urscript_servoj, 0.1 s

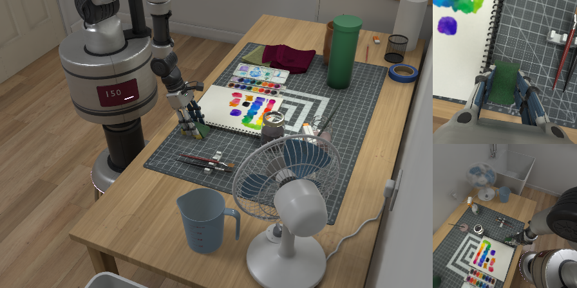R joints -29 49 133 159 23 4, 360 224 40, 21 28 -94, 72 -69 -4, 46. Torso joints 62. Camera 1621 -114 1032, -73 24 -64, 34 94 -4
servoj([-0.5059, 0.8609, 2.3251, 2.7695, 0.3995, 0.0741])
rq_move(156)
set_torso([0.062])

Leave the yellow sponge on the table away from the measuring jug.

servoj([-0.4788, 0.8146, 2.3337, 2.6998, 0.3736, 0.1385])
rq_move(161)
